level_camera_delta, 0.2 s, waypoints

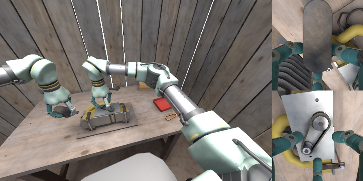R -186 394 387, 0 100 0, -39 0 -92, 56, tips 0 -36 146, 31 18 146, -31 18 146. L -351 367 310, -1 100 -1, -20 1 98, 42, tips 0 29 146, 26 -15 146, -24 -14 145. Base. Head -21 36. Camera 561, 0 59 81, 100 0 0

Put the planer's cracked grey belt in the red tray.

R500504500500500500501t500500500i500500500m500500500 L500500500500500500485t500471485i465523475m532520480 B500500500
